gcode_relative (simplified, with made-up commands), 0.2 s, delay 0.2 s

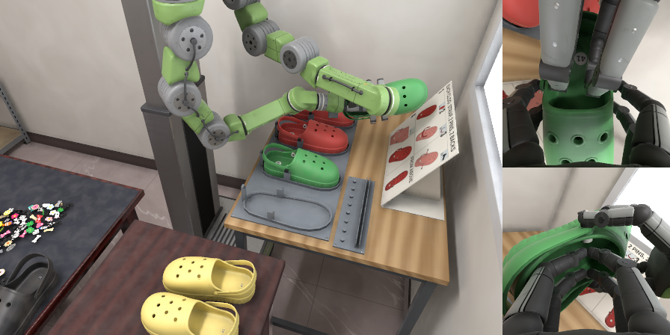R 549 151 215, 91 41 -12, 40 -74 54, 0, tips 18 -5 146, 18 8 146, -18 7 145, -18 -6 145. L 572 160 234, -7 87 -48, -32 44 84, 109, tips 18 52 148, 18 -73 143, -18 -64 144, -18 43 148. Base. Camera 571 -1011 898, -28 70 -66, 94 34 -3

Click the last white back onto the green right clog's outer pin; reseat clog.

T1 G91 G1 X-24.2 Y-15.6 Z0.6
T1 M100 (middle) 0.0 -1.0 0.1
T1 M100 (ring) 0.0 1.2 -0.2
T2 G91 G1 X0.0 Y0.0 Z0.0 A0.0 B0.0 C0.0 S94.5
